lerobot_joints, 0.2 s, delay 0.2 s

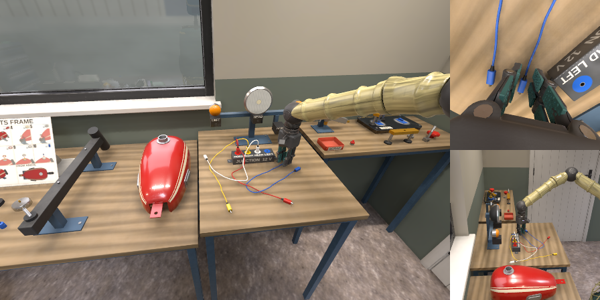R joints 119 29 37 81 -54 -62 85, 875 -256 30, -1 1 -100, 81 58 -1, 25. Torso joints 526. Camera 138 1 592, 82 2 -57, 2 -100 0
{"j1.pos": 118.9, "j2.pos": 28.8, "j3.pos": 37.3, "j4.pos": 81.0, "j5.pos": -54.1, "j6.pos": -61.6, "j7.pos": 85.0, "grip.pos": 22, "t1.pos": 526.2}

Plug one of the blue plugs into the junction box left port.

{"j1.pos": 118.2, "j2.pos": 28.3, "j3.pos": 36.6, "j4.pos": 81.1, "j5.pos": -54.3, "j6.pos": -60.2, "j7.pos": 85.5, "grip.pos": 22, "t1.pos": 526.3}
